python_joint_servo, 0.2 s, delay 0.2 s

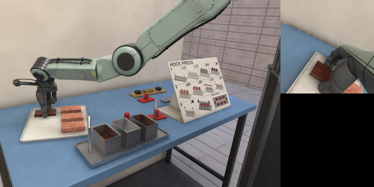R joints -8 40 44 -35 -67 68, 798 7 23, 2 -1 -100, 63 -77 2, 54, tips 19 19 149, 31 92 150, 8 92 150, -13 48 80. Torso joints 690. Base. Camera 91 681 448, 33 -88 -33, -93 -37 6
arm.servo_j([-0.146, 0.706, 0.770, -0.608, -1.164, 1.189])
arm.gripper.move(0.054)
arm.move_thumb(0.019, 0.019, 0.149)
arm.move_index(0.031, 0.092, 0.150)
arm.move_middle(0.008, 0.092, 0.150)
arm.move_ring(-0.013, 0.048, 0.080)
torso.move(0.690)
base.move(0.000, 0.000, 0.000)

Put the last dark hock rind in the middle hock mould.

arm.servo_j([-0.147, 0.707, 0.765, -0.612, -1.160, 1.192])
arm.gripper.move(0.034)
arm.move_thumb(0.020, 0.030, 0.147)
arm.move_index(0.030, 0.084, 0.149)
arm.move_middle(0.008, 0.085, 0.149)
arm.move_ring(-0.013, 0.048, 0.077)
base.move(0.000, 0.000, -0.001)
